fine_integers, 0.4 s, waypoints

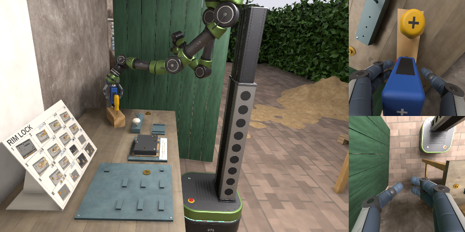R 325 -470 303, -1 0 -100, -8 100 0, 16, tips 0 -17 146, 12 16 147, -12 16 146. L 721 58 153, 2 -2 -100, 88 47 1, 58, tips 0 38 146, 12 -37 146, -12 -37 147. Base. Camera 339 1507 616, -2 -93 -37, -100 -1 6
32482,-46985,30253,1267,-31336,-28,1564,0,-1698,14553,1152,1577,14706,-1152,1575,14648,72056,5842,15275,15978,26765,-118,5755,0,3799,14580,1152,-3664,14646,-1151,-3668,14657,0,0,0

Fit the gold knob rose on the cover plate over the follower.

32480,-46981,30257,1267,-31331,-33,1552,0,-1686,14554,1151,1566,14711,-1151,1505,14638,72047,5791,22908,15981,26771,-137,5760,0,3792,14585,1152,-3663,14653,-1152,-3646,14660,-7,4,-1
